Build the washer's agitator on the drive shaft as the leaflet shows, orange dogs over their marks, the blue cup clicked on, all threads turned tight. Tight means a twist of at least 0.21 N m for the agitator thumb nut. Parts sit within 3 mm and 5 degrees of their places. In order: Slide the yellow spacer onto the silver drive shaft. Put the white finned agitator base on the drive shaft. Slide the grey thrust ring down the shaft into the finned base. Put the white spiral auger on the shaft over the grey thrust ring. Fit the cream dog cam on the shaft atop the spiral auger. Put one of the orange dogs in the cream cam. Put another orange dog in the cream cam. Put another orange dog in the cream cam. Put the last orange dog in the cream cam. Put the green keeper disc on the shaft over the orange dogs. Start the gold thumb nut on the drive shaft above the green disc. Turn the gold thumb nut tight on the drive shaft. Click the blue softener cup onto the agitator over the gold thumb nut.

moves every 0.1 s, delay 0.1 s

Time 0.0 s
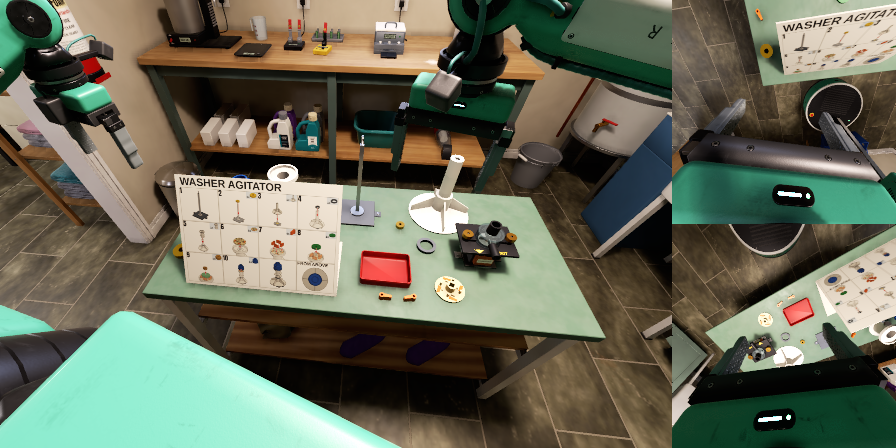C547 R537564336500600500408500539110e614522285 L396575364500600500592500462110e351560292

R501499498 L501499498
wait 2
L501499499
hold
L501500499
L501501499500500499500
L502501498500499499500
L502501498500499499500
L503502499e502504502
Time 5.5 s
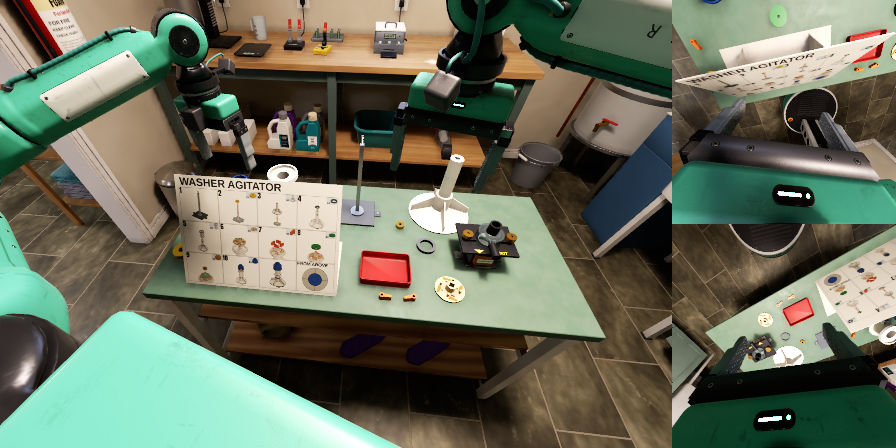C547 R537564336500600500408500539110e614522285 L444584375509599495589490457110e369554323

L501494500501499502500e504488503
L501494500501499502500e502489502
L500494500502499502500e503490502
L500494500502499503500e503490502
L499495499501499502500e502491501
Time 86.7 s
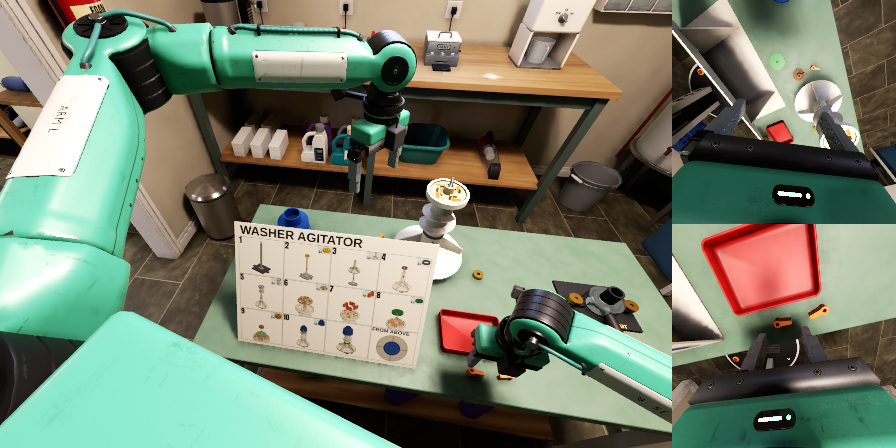C547 R579659298500600500597500477050e646598236 L519591371500600500571500571110e428533353

R498517500
R498523500500501500500
R498522500e496507502
R499519499
R499513499
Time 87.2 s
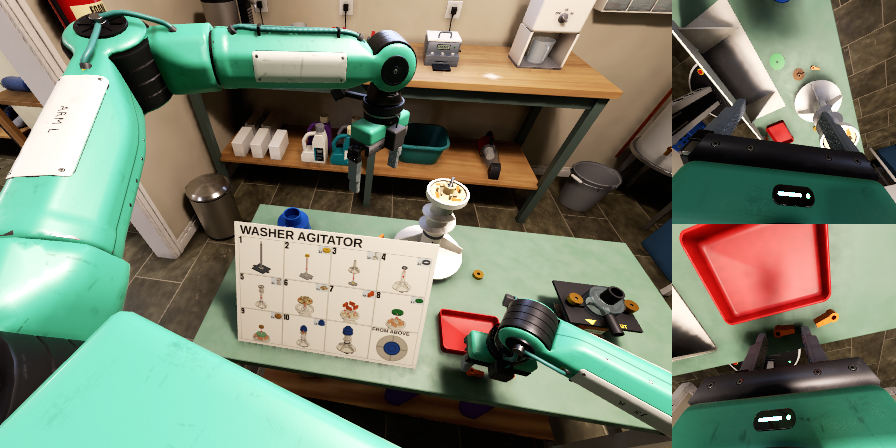C547 R578670298500600500597500476050e644601236 L519591371500600500571500571110e428533353

R500507499
hold
hold
hold
R499499499500500500481
hold
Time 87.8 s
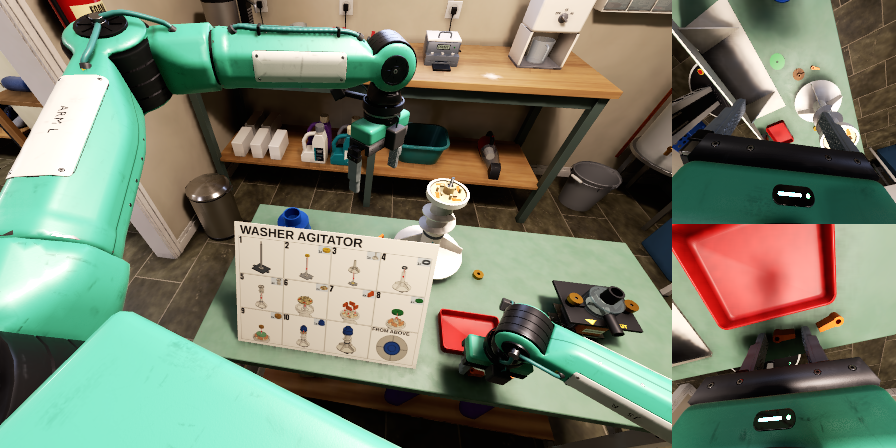C547 R578672298500600500597500476048e644602235 L519591371500600500571500571110e428533353

hold
hold
R500492500
R500479500
R500463500
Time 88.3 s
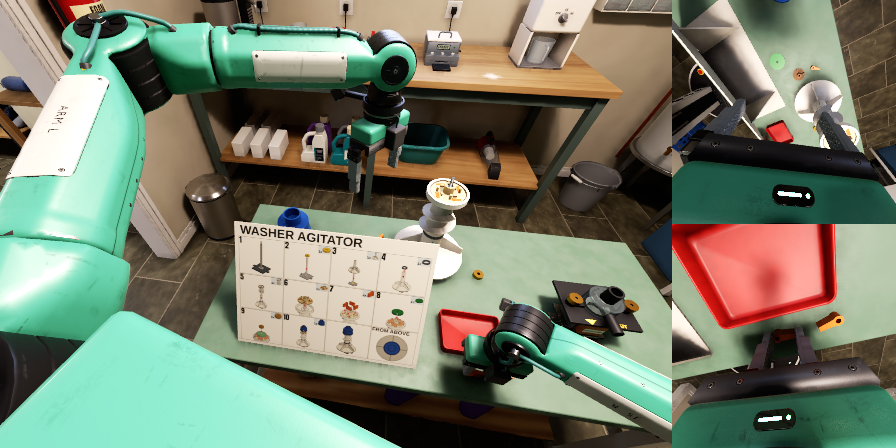C547 R578670298500600500597500476033e645601236 L519591371500600500571500571110e428533353

R500450499
R499442502500499500500
R498440506
R497443517500499500500e500477525
R496450532500498500500e494478535
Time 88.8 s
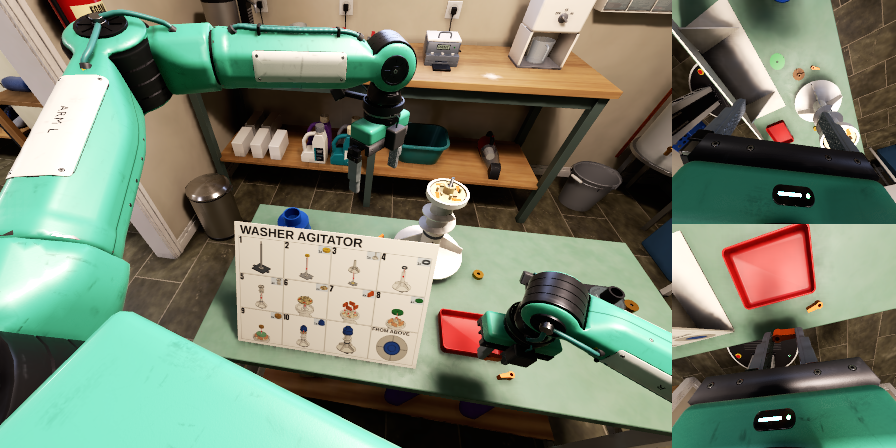C547 R578642301500600500597500477033e647590242 L519591371500600500571500571110e428533354

R494457544500498499500
R493463550500498499500
R492468553500498500500
R493471555500498500500
R493473556500498500500
